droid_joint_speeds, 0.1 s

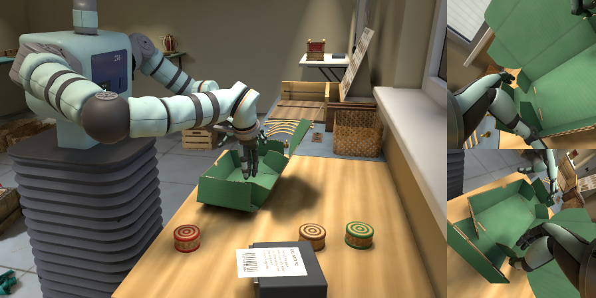R joints 72 47 -62 86 110 -80 -15, 537 -122 902, 7 -24 -97, 9 97 -24, 26, tips 13 20 104, 18 58 105, 4 59 105. L joints 47 30 -48 118 60 -132 122, 472 94 889, 7 2 -100, -97 -21 -7, 81, tips 13 31 89, 18 -110 90, 3 -111 91. Torso joints 246. Base. Camera 702 -930 1279, -25 90 -35, 96 26 -2

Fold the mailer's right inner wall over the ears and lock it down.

[-0.15, -0.05, -0.01, -0.01, -0.24, 0.17, -0.15, 0.75, -0.010, -0.059, 0.020, 0.000, 0.030, 0.010, -0.010, 0.020, 0.010, 0.00, 0.00, 0.00, 0.00, 0.00, 0.00, 0.00, 0.00, 0.000, 0.000, 0.000, 0.000, 0.000, 0.000, 0.000, 0.000, 0.000, 0.000, 0.000, 0.000, 0.00]
